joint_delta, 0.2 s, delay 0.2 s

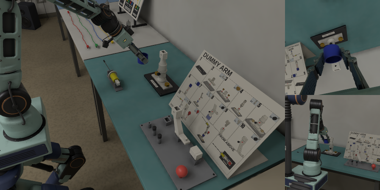R joints -14 12 10 114 -44 26 62, 582 145 182, 61 -4 -79, 7 100 0, 49. Torso joints 217. Base. Camera 203 -707 716, 32 70 -64, 91 -41 0

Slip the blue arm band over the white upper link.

R558527536342630598320492 B500500500
